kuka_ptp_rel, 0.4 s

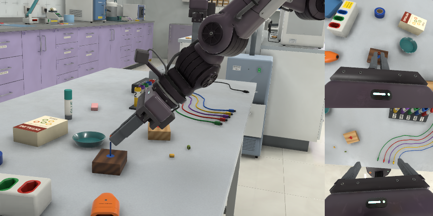R joints 25 -10 -16 79 -6 -106 25, 549 -49 223, 0 0 -100, 0 -100 0, 110. L joints 65 30 -123 52 -5 -21 -55, 683 308 65, 70 10 -71, 14 -99 0, 7. Torso joints 930. Camera 532 974 313, 9 -96 -26, -99 -11 5

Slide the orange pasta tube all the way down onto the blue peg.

R: PTP_REL {A1 0.38, A2 -0.09, A3 0.06, A4 -0.67, A5 0.03, A6 0.19, A7 -0.02}
L: PTP_REL {A1 -2.47, A2 -2.51, A3 0.23, A4 -5.22, A5 0.91, A6 2.02, A7 0.18}
L: GRIP(7.1)
